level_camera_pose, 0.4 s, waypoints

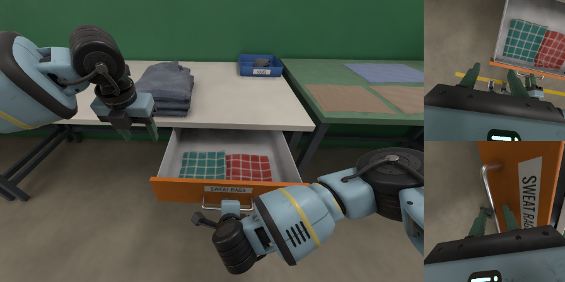R 50 531 265, 3 70 72, 3 -72 70, 36. L -182 286 337, 0 98 20, 100 1 -5, 60. Base. Head 0 42. Camera 1234, 0 67 74, 100 0 0
R513633316503570572503428570036 L455572334500598520600501495060 B500500500 E500500

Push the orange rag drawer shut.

R513633317503569572503428569029 E499500
